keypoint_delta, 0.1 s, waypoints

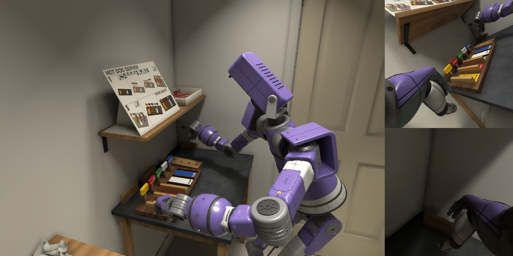R -31 697 1656, -27 93 26, 24 -19 95, 63, tips 15 8 124, 21 86 125, 4 86 125, -13 86 121. L -117 666 805, -17 95 27, 51 32 -80, 28, tips 14 -25 125, 21 -68 125, 4 -68 125, -13 -69 122. Base. Camera 792, -1 34 94, 100 2 0

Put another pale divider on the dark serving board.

R485506522497499517514500502t500501500i500500500m500500500r500500500 L504501493499501502491495506t500500500i500500500m500500500r500500500 B500500500
